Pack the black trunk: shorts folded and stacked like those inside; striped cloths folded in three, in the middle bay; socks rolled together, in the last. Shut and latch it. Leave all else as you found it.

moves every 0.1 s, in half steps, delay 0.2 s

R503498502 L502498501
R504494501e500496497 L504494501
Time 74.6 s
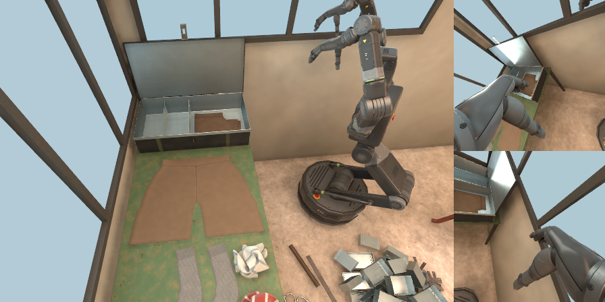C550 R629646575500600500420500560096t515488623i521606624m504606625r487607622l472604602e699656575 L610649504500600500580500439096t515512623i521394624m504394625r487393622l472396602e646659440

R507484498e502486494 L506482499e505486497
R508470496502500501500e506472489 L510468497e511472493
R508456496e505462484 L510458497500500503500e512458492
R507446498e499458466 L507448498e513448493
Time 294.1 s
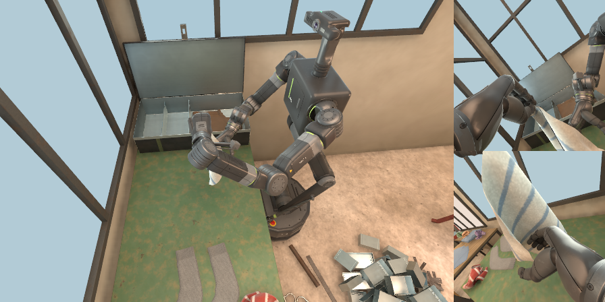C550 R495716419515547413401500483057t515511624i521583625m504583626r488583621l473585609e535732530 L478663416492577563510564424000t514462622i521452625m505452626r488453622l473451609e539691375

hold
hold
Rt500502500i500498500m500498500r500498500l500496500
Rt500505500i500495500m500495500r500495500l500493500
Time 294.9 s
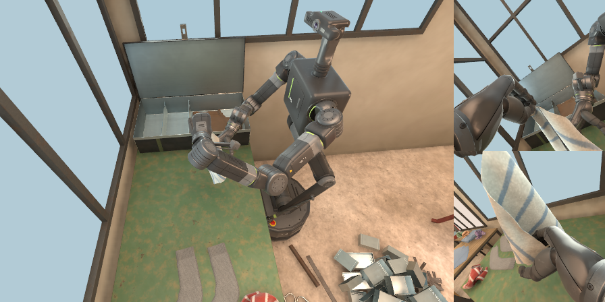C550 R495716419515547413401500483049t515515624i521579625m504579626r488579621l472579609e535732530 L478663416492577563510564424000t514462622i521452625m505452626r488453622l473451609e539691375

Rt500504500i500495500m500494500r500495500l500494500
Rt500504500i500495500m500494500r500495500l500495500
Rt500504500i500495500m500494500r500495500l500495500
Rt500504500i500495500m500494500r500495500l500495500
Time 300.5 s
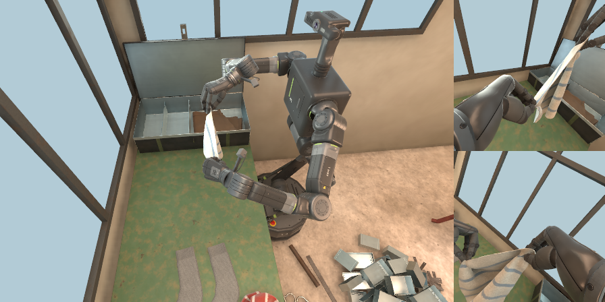C550 R481659434462587468421451462000t514543624i521551626m504550627r487547622l472549609e505669527 L488695399506563577598512483000t514461622i522452625m505452626r488453622l473451609e578704355

hold
hold
hold
R503496502 Lt506471485
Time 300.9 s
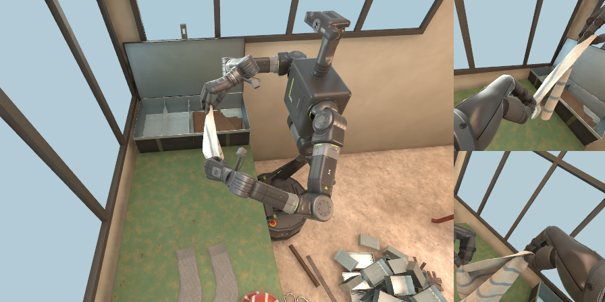C550 R481658433460586470423450461000t514543624i521551626m504550627r487547622l472549609e505667526 L489696401506562579599509486000t514461622i522452625m505452626r488453622l473451609e579704355

hold
Lt504482492i498510495m500502497r499491502l497492502
Lt501509502i500482503m499480501r498473503l497479503
Lt501531503i500468501m499464500r499463501l501469501
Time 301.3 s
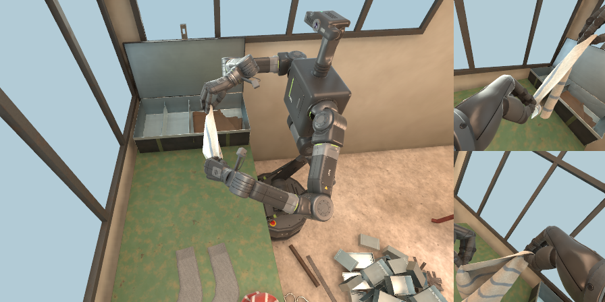C550 R481658433460586470423450461000t514543624i521551626m504550627r487547622l472549609e505667526 L489696401506561579599509486000t514460622i522452625m505451626r488453622l473451609e579704355

Lt502537503i500466500m500469499r500474498l501472499
Lt500526500i500481498m500485498r502489497
Lt500510499i500490498m500492498r501493498l501490497
Lt500502500m500495500
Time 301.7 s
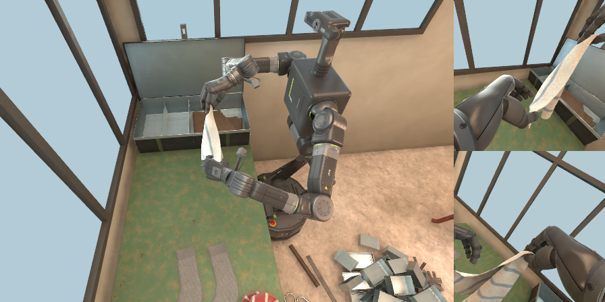C550 R481658433460586470423450461000t514543624i521551626m504550627r487547622l472549609e505667526 L489696401506562579599509486050t515485625i521422627m504420627r486418624l471420611e579704355

Ll501496499
Li500499500l501500500
Ll501500500
hold
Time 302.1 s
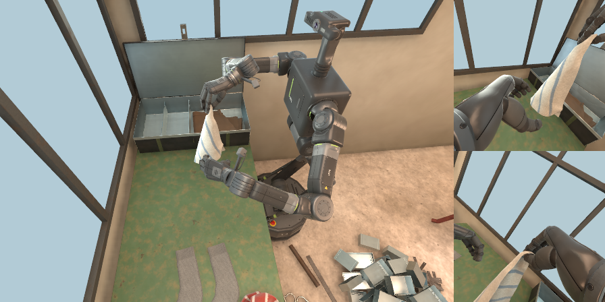C550 R481658433460586470423450461000t514543624i521551626m504550627r487547622l472549609e505667526 L489696401506562579599509486068t515495624i521412625m504412625r487412622l472410609e579704355

Ll500499500
hold
L502498501
L503502492501498498500
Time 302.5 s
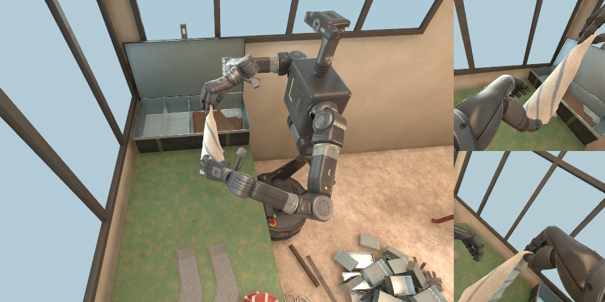C550 R481658433460586470423450461000t514543624i521551626m504550627r487547622l472549609e505667526 L489696401506562579599509486068t515495624i521412625m504412626r487411622l473409609e579704355

L505506484502496497500
L506510477502494497500
L506512477502494497500
L509514479504494495500
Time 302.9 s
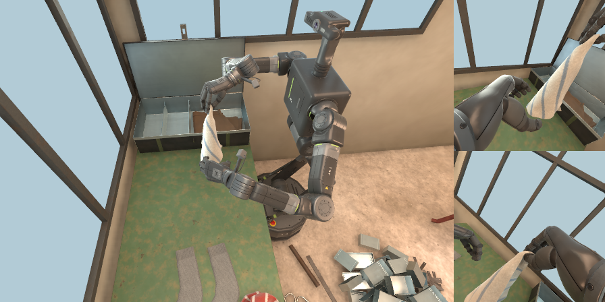C550 R481658434460586470423450461000t514543624i521551626m504550627r487547622l472549609e505667526 L489697399505561579599508487068t515495624i521412625m504412626r487411622l473409609e581704354

L511512480505494497500
L512514479505492497500
L512514479502492497500
L512516482502492497500
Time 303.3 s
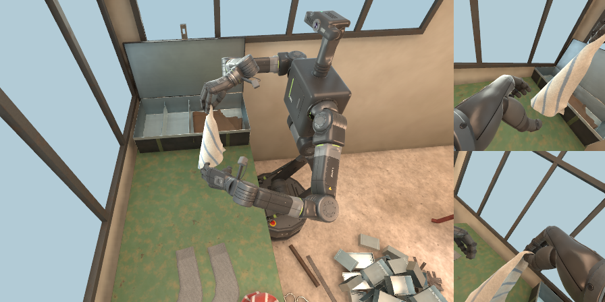C550 R481658433460586470423450461000t514543624i521551626m504550627r487547622l472549609e505667526 L490700394503558581599506492068t515495624i521412625m504412626r487411622l473409609e584705353

L514516483504494495500
L515518484504494495500
L517518482504494495500
L517520482504492495500
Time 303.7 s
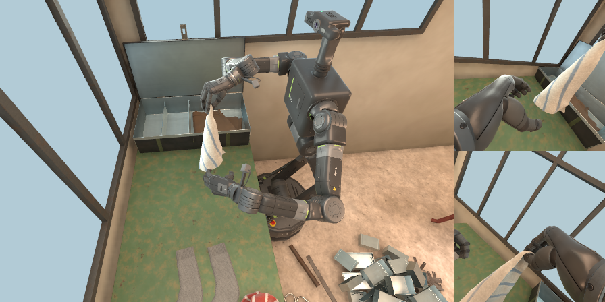C550 R481658433460586470423450461000t514543624i521551626m504550627r487547622l472549609e505667526 L492703389500556583600503497068t515495624i521412625m504412626r487411622l473409609e590705353

L517520485505492497500
L513512493
hold
hold
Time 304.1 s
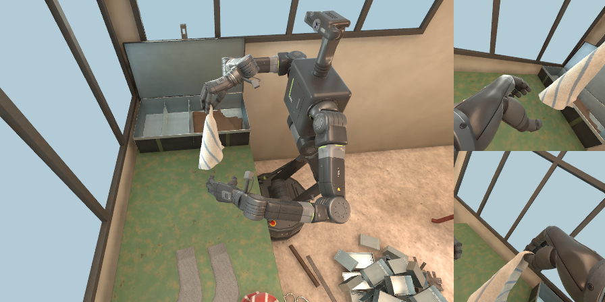C550 R481658433460586470423450461000t514543624i521551626m504550627r487547622l472549609e505667526 L495708385498553585600500503068t515495624i521412625m504412626r487411622l473409609e595706353

hold
L500498503
hold
hold
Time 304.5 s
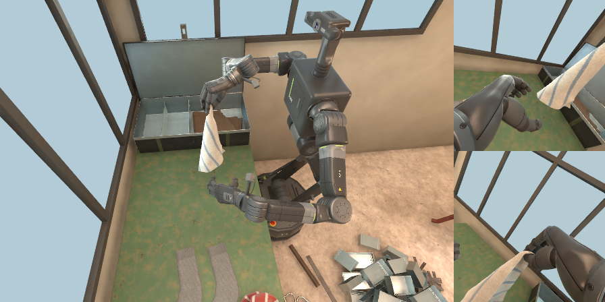C550 R481658433460586470423450461000t514543624i521551626m504550627r487547622l472549609e505667526 L496708385497553585600500503068t515495624i521412625m504412626r487411622l473409609e596706353

hold
hold
hold
hold
